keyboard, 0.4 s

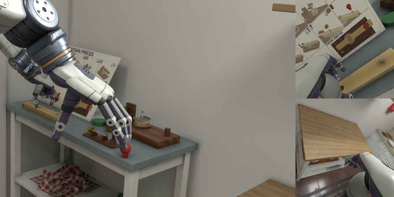R -81 248 679, 0 100 0, 100 0 1, 96, tips 15 -12 123, 21 106 124, 4 106 125, -13 107 122, -28 104 102. L -403 481 1682, 0 100 0, -69 0 -73, 37, tips 15 -11 124, 15 -83 125, 7 -43 74, -10 -40 66, -21 -39 60. Base. Camera 1409, 2 24 97, 100 -8 0

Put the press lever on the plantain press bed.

L> d1 f23 x10 thumb 0 -2 0 index 0 6 0
